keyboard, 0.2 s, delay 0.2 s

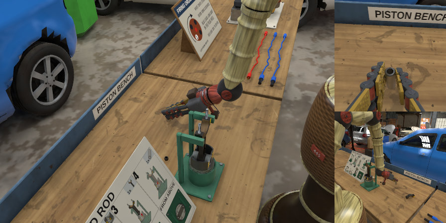R -30 730 855, -74 59 32, 35 -7 93, 19. Base. Camera 814, -3 65 76, 100 5 0

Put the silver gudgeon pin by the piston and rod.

> d43 r10 s32 i9 q12 l7 x9
